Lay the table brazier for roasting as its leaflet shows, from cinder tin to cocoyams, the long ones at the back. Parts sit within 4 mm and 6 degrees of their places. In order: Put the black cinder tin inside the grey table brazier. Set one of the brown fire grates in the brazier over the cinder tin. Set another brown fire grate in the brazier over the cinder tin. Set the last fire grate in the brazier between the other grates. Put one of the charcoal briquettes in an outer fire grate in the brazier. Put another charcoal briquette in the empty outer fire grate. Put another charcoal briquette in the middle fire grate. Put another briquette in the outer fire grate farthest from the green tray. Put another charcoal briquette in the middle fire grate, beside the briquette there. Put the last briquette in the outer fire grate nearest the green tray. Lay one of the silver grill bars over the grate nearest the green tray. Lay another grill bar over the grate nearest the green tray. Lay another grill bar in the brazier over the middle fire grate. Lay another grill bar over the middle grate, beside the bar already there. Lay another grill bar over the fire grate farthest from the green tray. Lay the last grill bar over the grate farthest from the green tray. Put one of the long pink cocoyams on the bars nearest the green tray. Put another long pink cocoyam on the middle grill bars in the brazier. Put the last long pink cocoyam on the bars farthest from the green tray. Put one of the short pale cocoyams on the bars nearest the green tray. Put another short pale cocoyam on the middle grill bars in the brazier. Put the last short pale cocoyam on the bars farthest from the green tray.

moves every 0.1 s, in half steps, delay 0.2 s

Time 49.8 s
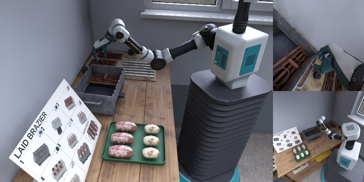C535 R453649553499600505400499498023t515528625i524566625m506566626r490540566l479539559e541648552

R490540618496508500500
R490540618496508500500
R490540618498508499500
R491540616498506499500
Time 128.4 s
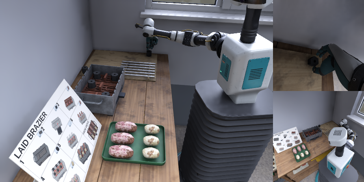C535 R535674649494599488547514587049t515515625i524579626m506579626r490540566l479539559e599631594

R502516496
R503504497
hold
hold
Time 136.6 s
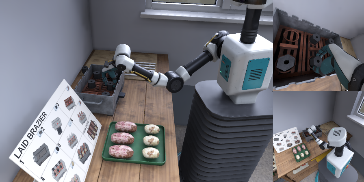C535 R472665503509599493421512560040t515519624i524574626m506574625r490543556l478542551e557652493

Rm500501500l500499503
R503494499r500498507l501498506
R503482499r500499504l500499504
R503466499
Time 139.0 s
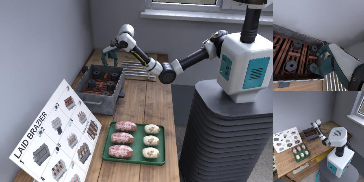C535 R470645522503600496411505545046t515516625i524577626m506577626r490541566l479539560e550649511

B481456569
B480454572
B480454572
B481457568
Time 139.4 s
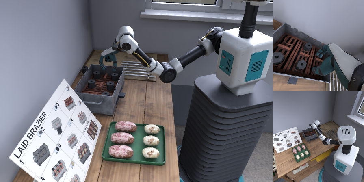C535 R469645509504600497404505528046t515516625i524577626m506577626r490541566l479539560e549648512

B482460564
B484465555
B487471545
B490479533
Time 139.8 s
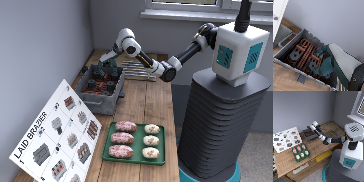C535 R471645494505600498400505507046t515516625i524577626m506577626r490541566l479539560e549648513

B494488520
hold
hold
hold
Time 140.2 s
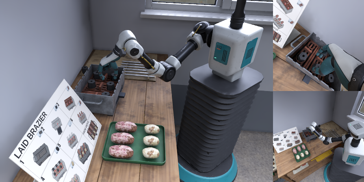C535 R472645489505600498400505501046t515516625i524577626m506577626r490541566l479539560e549648513

hold
hold
hold
hold
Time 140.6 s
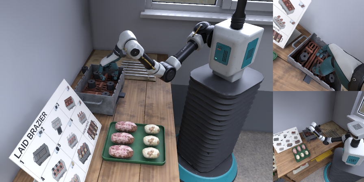C535 R472645489505600498400505501046t515516625i524577626m506577626r490541566l479539560e549648514

hold
R493494525499498502500t500498500i500502500m500503500
R480492557500494504500
R464492593499490506500i500502500
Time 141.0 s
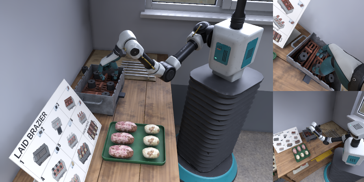C535 R472645489505600498400505501046t515516625i524577626m506577626r490541566l479539560e548649515

R458494608499486508500
R454494617498486510500
R455494618498484510500
R455496618498486510500
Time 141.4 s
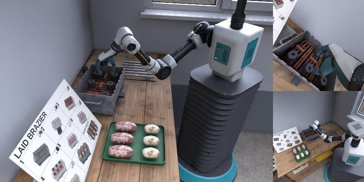C535 R465645506501600498400500494050t515515625i524579626m506580626r490541566l479539560e541652533

R455500620498486510500
R456506616498486510500
R454508617498486510500
R452512615498486510500
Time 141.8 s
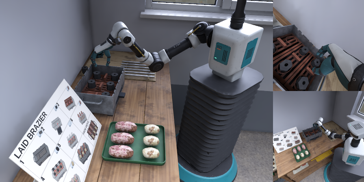C535 R454646532494600496402493483050t515515625i524579626m506580626r490541566l479539560e537651562

R451516614498486510500
R448522610498486510500
R445528607497486512500
R437540599498486514500
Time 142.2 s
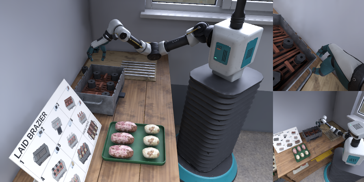C535 R444649554488599494404487474050t515514625i524579626m506580626r490541566l479539560e539644587

R432550586498484514500
R429562563498484514500
R430570541496486514500
R443572521497488512500
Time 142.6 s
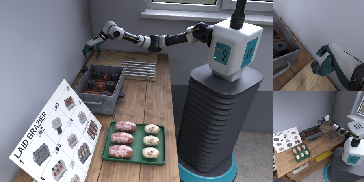C535 R433657569482598492408480466050t515514625i524579626m506580626r490541566l479539560e538639592

R460566507498492510500
R482544497
R496522494500498504500
hold
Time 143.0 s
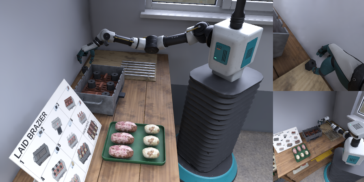C535 R422670574476596488412473460050t515514625i524579626m506580626r490541566l479539560e533638582

hold
hold
hold
hold
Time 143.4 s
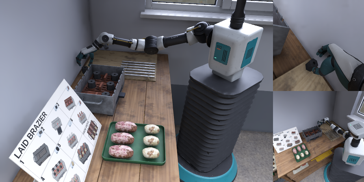C535 R421672574475596488413472460050t515514625i524579626m506580626r490541566l479539560e533638582

hold
R506494496
hold
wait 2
R507516499502500501500
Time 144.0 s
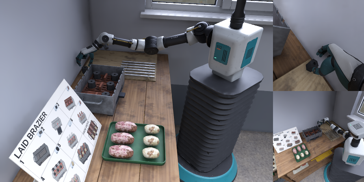C535 R421672573475596488413472460050t515514625i524579626m506580626r490541566l479539560e533638582

R507534499
R507542499
R504530500500500500500
hold
R505502498
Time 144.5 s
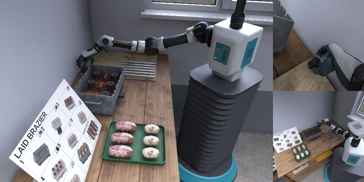C535 R421678573475596489413472459050t515514625i524579626m506580626r490541566l479539560e534640581

hold
hold
Rt500506500i500495500m500495500
hold
Ri500495500m500494500
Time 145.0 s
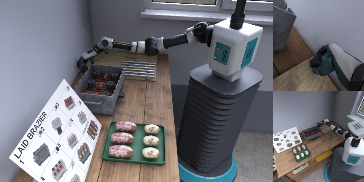C535 R421680573475596489413473459048t515515625i524578626m506579626r490541566l479539560e534640580

Rt500505500i500494500m500494500
Ri500494500m500494500
Rt500501499i500499499m500499499
Rt501506499i500498499m500498499r500500499l500500499
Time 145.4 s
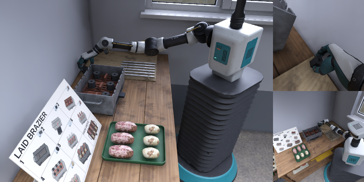C535 R421680573475596489413473459038t514520625i524572626m506572626r490541566l479539560e534640580

Rt501511498i499497499m500496498r500500497l500500497
Rt501513498i499495500m500495499
Ri499495499r500500497l501500497
R505488498i500493499m500494499r500500497l501501497
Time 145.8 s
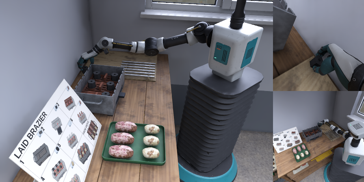C535 R421680573475596489413473459037t515521624i523572625m506572625r490540563l479539557e534640580

R504474500
R512454503m500494498r500500497l500500498
R526434509500498500500l500500498
R545418511500496500500t501512498i499495499r500501497l500500498
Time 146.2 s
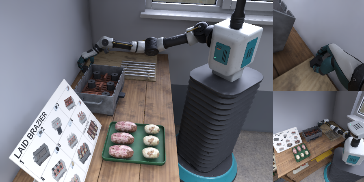C535 R422677573475596489413473459036t515521624i524572625m507572625r490540560l479540554e534640581

R562406507500494500500
R573402488500492500500r499501498l500501499
R574406465500490500500
R569416436498490499500
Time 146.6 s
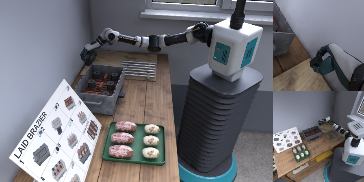C535 R431661574475596488414473456036t515521625i524572625m507572625r490541557l479540552e542637599

R559428414498492499500r500501499l500501499
R550440400498494499500
R541448391
R534456386500496500500
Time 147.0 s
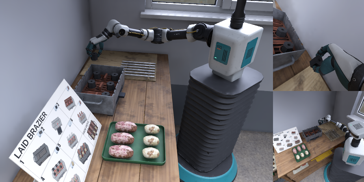C535 R443648560476596487417473452036t515521625i524572625m507572625r490542556l478541551e545633606

R531460383500494500500
R529466382
R528468381500496500500
R526472380500496500500
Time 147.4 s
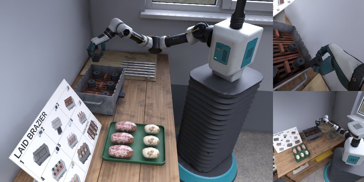C535 R448641538476596486418473450036t515521625i524572625m507572625r490542556l478541551e539644587

R526474380500494500500
R526478380500494500500
R526480380500492500500
R528484381500492500500
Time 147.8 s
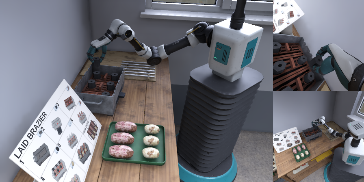C535 R452636515477596485420473447036t515521625i524572625m507572625r490542556l478541551e536650559

R530488380500490500500
R532494381500490500500
R532498381499488502500
R533502388499488502500
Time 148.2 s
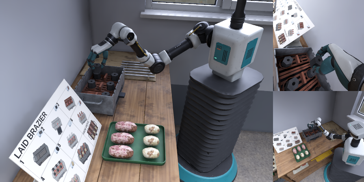C535 R457635492479596484423473442036t515521625i524572625m507572625r490542556l478541551e538650536

R531506402500490500500
R524504430500492500500
R513500464
hold
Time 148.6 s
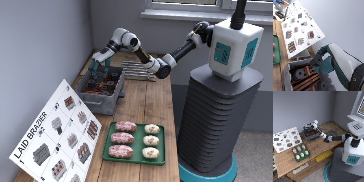C535 R463636472480596482427473437036t515521625i524572625m507572625r490542556l478541551e544648521

hold
hold
hold
hold
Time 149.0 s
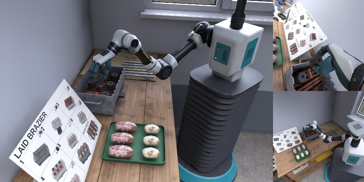C535 R463636472480596482428473437036t515521625i524572625m507572625r490542556l478541551e544648520

hold
R502496501
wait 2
R503496499 B501502497
B504507487
B508515472
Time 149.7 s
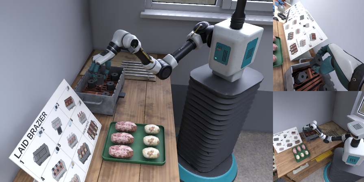C535 R462636473479596482427473437036t515521625i524572625m507572625r490542556l478541551e544648520

B513522456
B517529444
B520534434
B522537428
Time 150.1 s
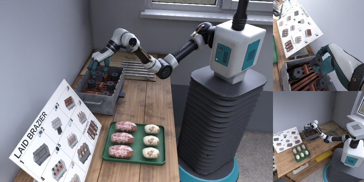C535 R459636483478596484421473445036t515521625i524572625m507572625r490542556l478541551e545648521

B524539423
B524539423
B523537427
B521533434
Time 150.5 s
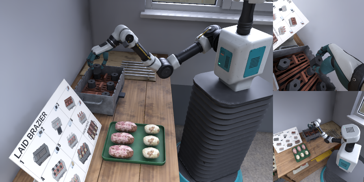C535 R455636504475596490411473464036t515521625i524572625m507572625r490542556l478541551e547648523

B518529443
B513523455
B508516469
B504508484
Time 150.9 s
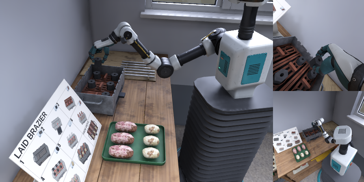C535 R454636521474596494406473479036t515521625i524572625m507572625r490542556l478541551e549648525

hold
hold
Ri500495499m499495499r500501499
hold
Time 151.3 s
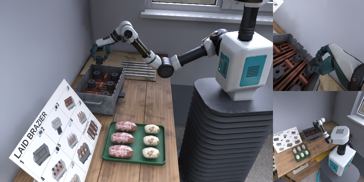C535 R455636525473596495406473482036t515521625i524572625m507572625r490542556l478541551e550648525

hold
hold
hold
hold
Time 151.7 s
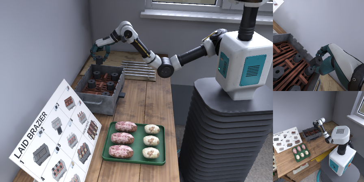C535 R455636524473596495406473482036t515521625i524572625m506572625r490543556l478541551e550648525

R496500474
R487506449500498500500
R478512416500494500500
R473514401502490501500
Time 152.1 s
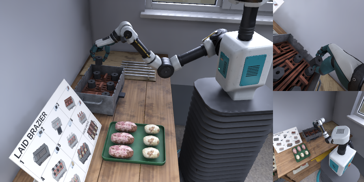C535 R453637519474596494406473481036t515521625i524571625m506572625r490543556l478541551e550647522

R471516391500486500500
R472518390500486500500
R471520391499484502500
R470524393499484502500
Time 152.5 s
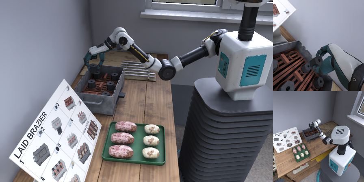C535 R447641499475596492407473473036t515521625i524571625m506572625r490543556l478541551e549643510

R475528406499486502500
R481536424500490500500
R489552454
R497562481499498502500
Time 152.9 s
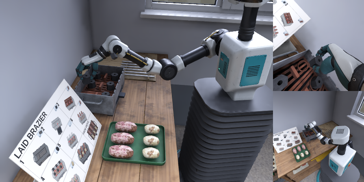C535 R442648482475596490410473465036t515521625i524571625m506572625r490543556l478541551e548638502

R502566496
R504556500
R502532501
R503512499
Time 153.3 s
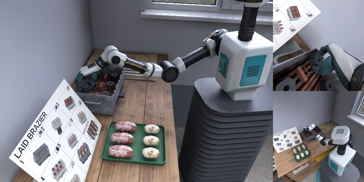C535 R442660481475596489411472465036t515521625i524571625m506572625r490543556l478541551e551642501

hold
hold
hold
R503498497503500497500
R502500496506500492500
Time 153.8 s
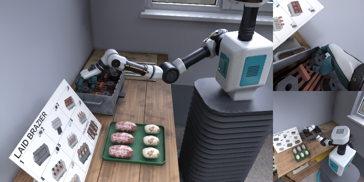C535 R441661481475596489411472465036t515521625i524571625m506572625r490543556l478541551e551643501

R502502496507498490500
R502504496505498489500
R503514499
R501516498
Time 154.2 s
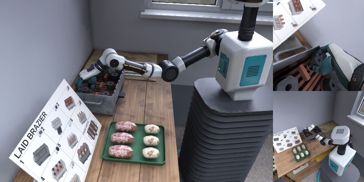C535 R442662481480598493409479463036t515521625i524571625m506572625r490543556l478541551e549639501

R503516499
hold
hold
hold
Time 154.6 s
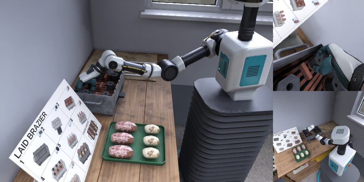C535 R441665481482598493409480463036t515521625i524572625m506572625r490543556l478541551e549639501

Rt500509498i499496499m500497499
Rt500503500i500499500m500499500
Rt500499500i500501500m500501500
Rt500497500i500503500m500503500
Rt500496500i500504500m500504500
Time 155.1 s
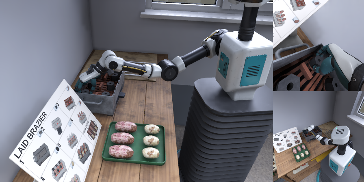C535 R441665481482598493409480463037t515520625i524572625m506573626r490543556l478541551e549639501

hold
Ri500502500m500503500
Rm500503500
R501494498m500503500
R501482498
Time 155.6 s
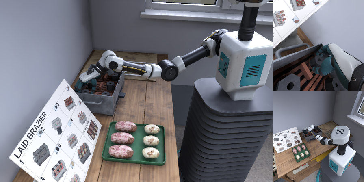C535 R442666481482598493409480463045t515516625i524577625m506575625r490543556l478541551e549639501

R501468498m500504500
R503454499
R503448499
R503442499m499500500r500499501l500499501
R503442497m500498500r500499502l501498503
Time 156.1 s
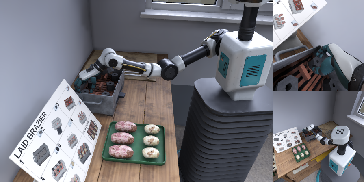C535 R441660481481598493409480463046t515516625i524577625m506579625r490543556l478541551e548637501

R503458497r500498506l501498505
Rr500499504
hold
Rr500498503l500500502
